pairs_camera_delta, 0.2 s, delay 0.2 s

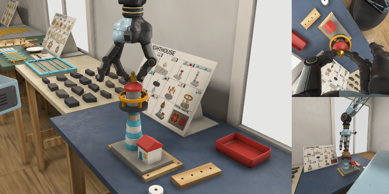R -38 -69 976, -1 93 38, -99 -7 15, 19, tips 0 -22 175, 30 95 176, 0 21 178, -30 95 176. Camera 576, 0 -93 -37

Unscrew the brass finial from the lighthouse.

position x=+0 y=-2 z=+1 rotation rx=-0.2 ry=+2.2 rz=+0.9 grip=+3 thumb thumb_x=+0 thumb_y=-2 thumb_z=-1 index index_x=+0 index_y=+2 index_z=+0 middle middle_x=+0 middle_y=+1 middle_z=+0 ring ring_x=+0 ring_y=+0 ring_z=+0
